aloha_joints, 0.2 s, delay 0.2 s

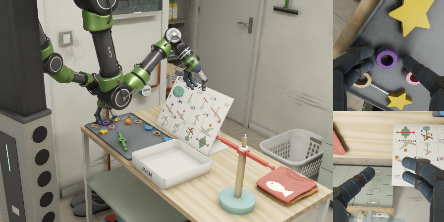R joints 8 5 121 -47 -100 -100, 513 -376 377, 35 -15 -92, 19 98 -9, 38, tips 0 -28 145, 12 27 147, -12 27 146. L joints 7 14 51 45 -63 83, 526 203 22, 0 0 -100, 34 -94 0, 41, tips 0 29 146, 12 -29 147, -12 -29 147. Torso joints 816. Base. Camera -867 -1222 964, 74 54 -40, 60 -80 3
[0.115, 0.245, 0.896, 0.777, -1.100, 1.447, 0.32, 0.000, 0.029, 0.146, 0.012, -0.029, 0.147, -0.012, -0.029, 0.147, 0.143, 0.086, 2.112, -0.815, -1.752, -1.739, 0.30, 0.000, -0.028, 0.145, 0.012, 0.027, 0.147, -0.012, 0.027, 0.146, 0.816, 0.000, 0.000, 0.000]

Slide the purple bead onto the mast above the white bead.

[0.115, 0.243, 0.896, 0.780, -1.096, 1.442, 0.10, 0.000, 0.021, 0.145, 0.012, -0.020, 0.146, -0.012, -0.020, 0.146, 0.143, 0.087, 2.111, -0.815, -1.752, -1.739, 0.30, 0.000, -0.028, 0.145, 0.012, 0.027, 0.146, -0.012, 0.027, 0.146, 0.816, 0.000, 0.000, 0.000]
